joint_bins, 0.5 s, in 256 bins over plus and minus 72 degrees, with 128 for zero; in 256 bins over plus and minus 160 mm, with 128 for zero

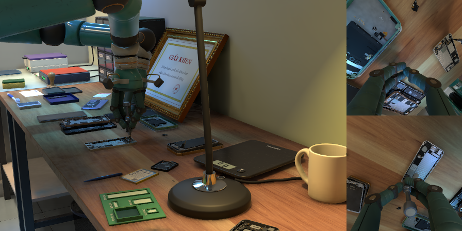R joints 124 54 -102 101 101 -68 -50, 506 -102 64, 1 0 -100, -50 87 0, 3, tips 0 -10 145, 12 9 146, -12 12 145. L joints 105 34 -73 58 -79 91 -91, 563 42 38, -28 -12 -95, -70 -65 29, 0, tips 0 6 145, 12 -4 146, -12 -3 146. Torso joints 381. Base. Camera 71 -1256 391, 43 87 -25, 89 -45 -2

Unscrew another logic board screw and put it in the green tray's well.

127 128 128 128 128 128 128 0 128 123 131 128 132 130 128 132 130 128 128 128 128 128 128 128 0 128 128 128 128 128 128 128 128 128 128 128 128 128
